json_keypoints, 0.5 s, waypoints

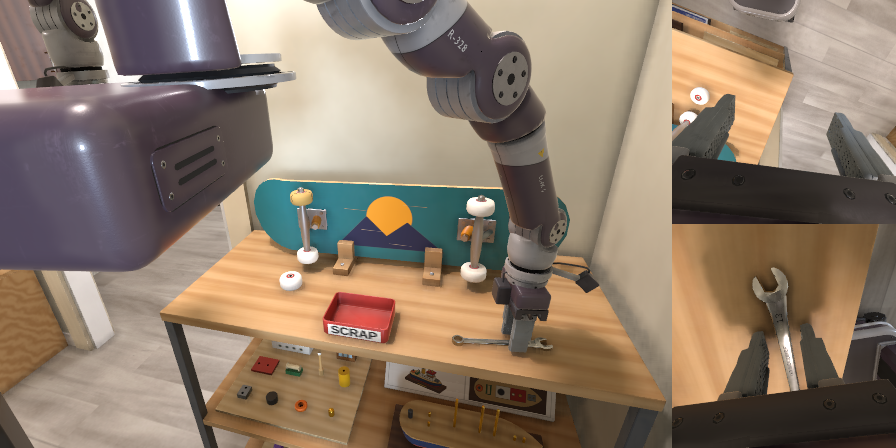R 320 -550 20, -1 2 -100, -100 -1 1, 34. L 328 148 351, 0 0 -100, 0 100 0, 94. Base. Camera -231 -328 495, 90 15 -41, 13 -99 -6
{"right": {"points": [320.8, -552.1, 139.8, 346.9, -549.6, 19.7, 292.9, -549.9, 20.1]}, "left": {"points": [328.2, 147.9, 470.9, 328.0, 205.1, 351.0, 328.0, 91.1, 350.8]}, "base": [0.0, 0.0, 0.000]}

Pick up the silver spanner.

{"right": {"points": [321.3, -550.4, 129.7, 345.4, -548.8, 9.4, 294.4, -549.1, 10.0]}, "left": {"points": [327.8, 148.5, 470.9, 327.5, 205.6, 351.0, 327.5, 91.6, 350.8]}, "base": [0.0, -0.1, 0.000]}
